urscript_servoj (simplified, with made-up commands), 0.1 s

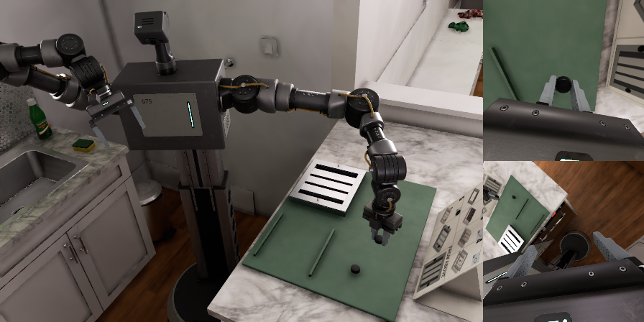R joints 137 32 -76 143 -61 30 13, 312 -83 510, 22 38 -90, 53 -82 -22, 110. L joints 56 84 -74 79 -72 0 42, 348 690 118, 0 1 -100, 67 74 1, 28. Torso joints 933. Base. Camera 1354 464 1184, -79 -15 -59, -12 99 -10
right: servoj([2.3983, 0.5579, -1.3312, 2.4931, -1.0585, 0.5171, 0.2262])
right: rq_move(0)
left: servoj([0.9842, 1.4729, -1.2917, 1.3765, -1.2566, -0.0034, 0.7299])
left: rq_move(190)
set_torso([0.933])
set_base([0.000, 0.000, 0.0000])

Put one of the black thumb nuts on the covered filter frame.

right: servoj([2.3970, 0.5591, -1.3324, 2.4924, -1.0597, 0.5160, 0.2232])
left: servoj([0.9173, 1.6243, -1.3100, 1.6288, -1.1797, 0.0137, 0.9679])
left: rq_move(255)
set_base([0.000, 0.000, -0.0001])
